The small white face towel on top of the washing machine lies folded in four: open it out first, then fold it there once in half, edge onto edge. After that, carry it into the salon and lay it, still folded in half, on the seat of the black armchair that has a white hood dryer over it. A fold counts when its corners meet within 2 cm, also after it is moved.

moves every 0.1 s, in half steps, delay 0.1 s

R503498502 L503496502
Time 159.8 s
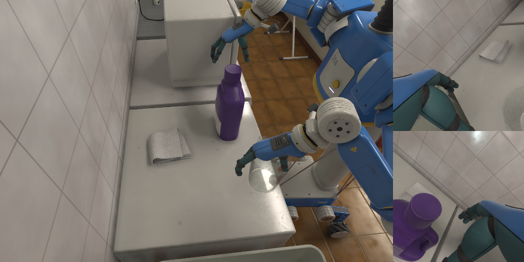C549 R531624441500600500400500498096t515488623i521606624m504606625e563596523 L544636334500600500600500502096t515512623i521394624m504394625e625639304

R503492502 L503492502
R503478502e498482499 L502478501e498482499
R502460501e498466499 L502460501e497464500
R502446501e498452499 L503446502e497450500
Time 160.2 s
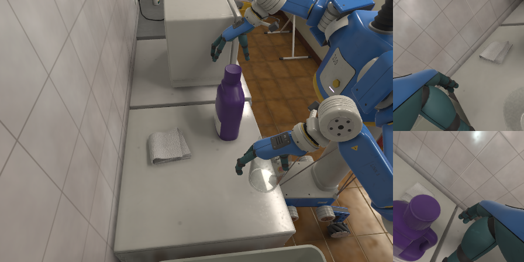C549 R531620441500600500400500498096t515488623i521606624m504606625e563592523 L544632333500600500600500502096t515512623i521394624m504394625e625636304

R503442502e498450499 L505440504e496448499
R503446502e500452500 L502444504e496450499
R502454504e500456500 L500452503e498454499
R502466504e499464502 L502466501e504464501
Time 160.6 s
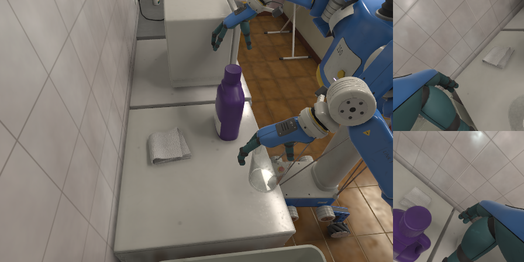C549 R531610441500600500400500498096t515488623i521606624m504606625e563582523 L544622334500600500600500502096t515512623i521394624m504394625e624626304

R502480504e499476502 L502480501e506478502
hold
R502498501
hold
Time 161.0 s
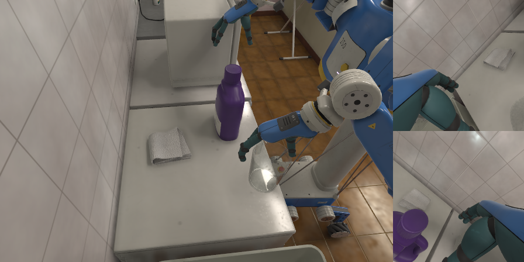C549 R531608441500600500400500498096t515488623i521606624m504606625e563579523 L544620334500600500600500502096t515512623i521394624m504394625e625623304

hold
R503496502
B500503501
B502511503
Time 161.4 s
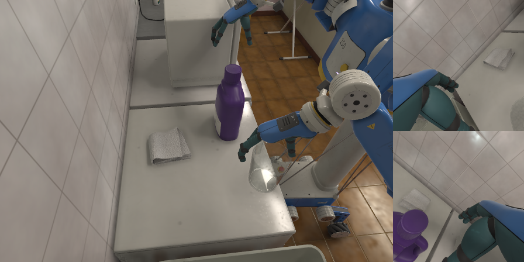C549 R531608441500600500400500498096t515488623i521606624m504606625e563579523 L544620333500600500600500502096t515512623i521394624m504394625e625623304

B504524505
B507538508
B508550511
B509558514
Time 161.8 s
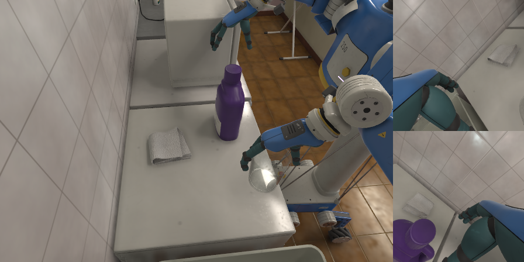C549 R529608427500600499400500496096t515488623i521606624m504606625e558579506 L544619319500600499600500504096t515512623i521394624m504394625e626623289

B510563515
B510565515
B510563514
B509557513
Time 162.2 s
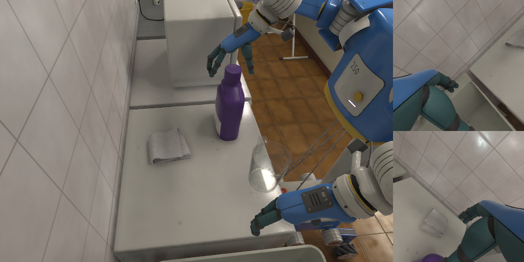C549 R526608391500600501400500492096t515488623i521606624m504606625e552579475 L546620284500600501600500508096t515512623i521394624m504394625e629623261

B508549512
B506539510
B504527507
B502513503
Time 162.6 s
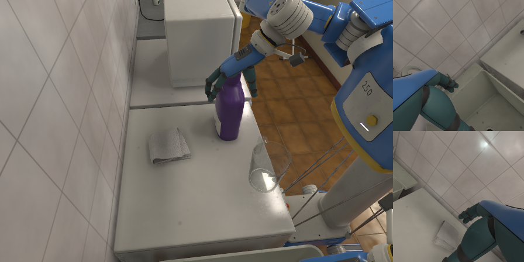C549 R525608369500600501401500489096t515488623i521606624m504606625e549579456 L548620264500600501599500511096t515512623i521394624m504394625e631623244

hold
L502490517
hold
hold
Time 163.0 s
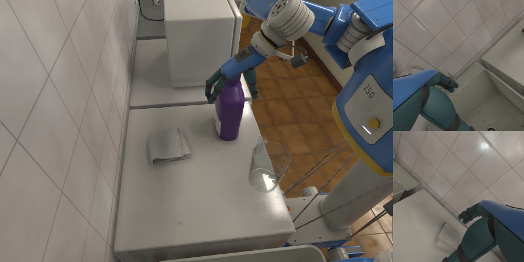C549 R525608372500600500401500489096t515488623i521606624m504606625e549580456 L548619266500600500599500511096t515512623i521394624m504394625e631622243

hold
hold
hold
hold
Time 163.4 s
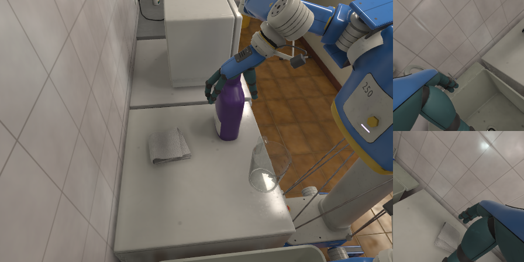C549 R525608369500600500401500489096t515488623i521606624m504606625e549579454 L548620264500600500599500511096t515512623i521394624m504394625e632623243

hold
hold
R499498512497502500500t500509501i500491501m500491500 L492502521t500491501i500509501m500509500
R494498518t500512501i500488501m500488500 L482512537t500489501i500512501m500512500
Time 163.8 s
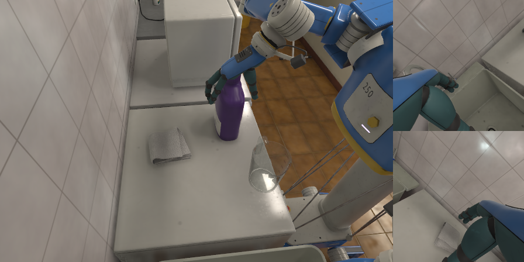C549 R525608370500600500401500489096t515490624i521603625m504604625e549579455 L547620265500600500599500511096t515510624i521397625m504396625e631623243

R487498528496504499500t500513501i500487501m500488500 L470522560t500487501i500513501m500512500
R482500537493506500500t500512500i500489500m500488500 L461528576500500503500t500488500i500511500m500512500
R481500543493508500500t500512500i500489500m500488500 L455530587t500489500i500510500m500512500
R481500543493508500500t500503500i500499500m500499500 L454530588i500504500m500503500
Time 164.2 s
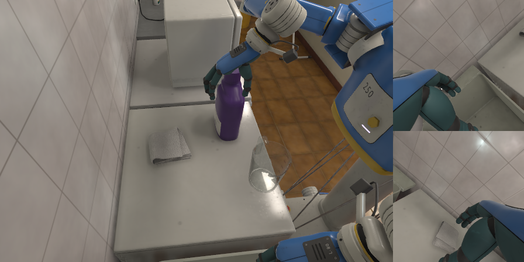C549 R521608376500600496400500493066t515506624i521587626m504588625e551581462 L540626278500600500599500511066t515494624i521413626m504412625e623623244

R481498543493508500500t500514500i500493500m500496500 L453532590i500502500m500503500
R481498543493508500500t500503500i500498500m500498500 L453534590500502503500t500491500i500505500m500503500
R482500541493506500500t501515499i500489499m500493499 L454532588t501480498i500513499m500508499
R482500541493506500500t500498500i500499500m500496500 L454532588t500496500i500502500m500502500
